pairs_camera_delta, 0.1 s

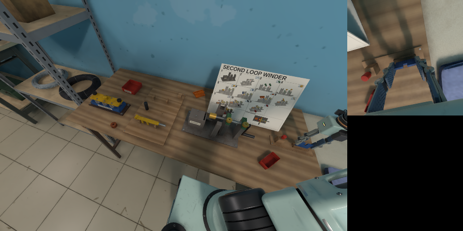R 671 140 637, 1 60 80, 94 27 -21, 55. Base. Camera 642, 0 -60 -80

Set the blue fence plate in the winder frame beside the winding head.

position x=+0 y=-3 z=-4 rotation rx=+0.0 ry=-0.1 rz=+0.0 grip=-9 | base forward=+0 left=+0 turn_left=+0.0
